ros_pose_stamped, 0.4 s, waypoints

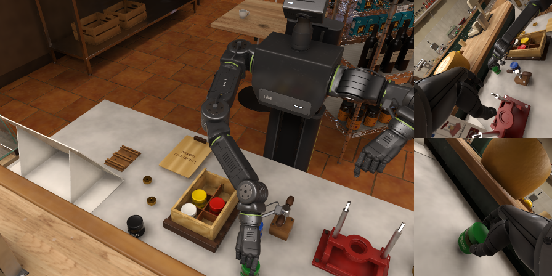R 662 134 837, 19 8 -98, 90 39 21, 31, tips 13 8 104, 12 67 105, 5 37 56, -8 34 51, -18 33 46. L 422 320 1100, 0 0 -100, -86 52 -1, 35, tips 12 -7 105, 12 -72 106, 5 -37 62, -8 -34 55, -18 -33 50. Base. Camera 1160 276 1712, -67 -38 -64, -50 86 1
right_pose: {position: {x: 0.6624, y: 0.1343, z: 0.8372}, orientation: {x: 0.546, y: 0.831, z: 0.086, w: 0.057}}
right_gripper: {position: 0.0311}
right_thumb: {thumb_x: 0.0126, thumb_y: 0.0083, thumb_z: 0.1045}
right_index: {index_x: 0.0124, index_y: 0.0675, index_z: 0.1052}
right_middle: {middle_x: 0.0049, middle_y: 0.0366, middle_z: 0.0564}
right_ring: {ring_x: -0.0082, ring_y: 0.0338, ring_z: 0.0509}
right_little: {little_x: -0.0179, little_y: 0.0331, little_z: 0.0461}
left_pose: {position: {x: 0.4223, y: 0.3198, z: 1.0997}, orientation: {x: -0.491, y: 0.871, z: -0.003, w: 0.001}}
left_gripper: {position: 0.0347}
left_thumb: {thumb_x: 0.0122, thumb_y: -0.0068, thumb_z: 0.1046}
left_index: {index_x: 0.0122, index_y: -0.0716, index_z: 0.1056}
left_middle: {middle_x: 0.0054, middle_y: -0.0366, middle_z: 0.0625}
left_ring: {ring_x: -0.0084, ring_y: -0.0338, ring_z: 0.0552}
left_little: {little_x: -0.0180, little_y: -0.0327, little_z: 0.0499}
base: {forward: 0.0000, left: 0.0000, turn_left: 0.000}

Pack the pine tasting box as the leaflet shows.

right_pose: {position: {x: 0.6627, y: 0.1338, z: 0.8543}, orientation: {x: 0.546, y: 0.831, z: 0.088, w: 0.058}}
right_gripper: {position: 0.0174}
right_thumb: {thumb_x: 0.0136, thumb_y: 0.0213, thumb_z: 0.1034}
right_index: {index_x: 0.0136, index_y: 0.0541, index_z: 0.1033}
right_middle: {middle_x: 0.0058, middle_y: 0.0371, middle_z: 0.0534}
right_ring: {ring_x: -0.0081, ring_y: 0.0348, ring_z: 0.0475}
right_little: {little_x: -0.0174, little_y: 0.0339, little_z: 0.0427}
left_gripper: {position: 0.0357}
left_thumb: {thumb_x: 0.0119, thumb_y: -0.0055, thumb_z: 0.1046}
left_index: {index_x: 0.0123, index_y: -0.0717, index_z: 0.1057}
left_middle: {middle_x: 0.0054, middle_y: -0.0366, middle_z: 0.0619}
left_ring: {ring_x: -0.0084, ring_y: -0.0338, ring_z: 0.0550}
left_little: {little_x: -0.0174, little_y: -0.0326, little_z: 0.0484}
base: {forward: 0.0000, left: 0.0007, turn_left: 0.000}
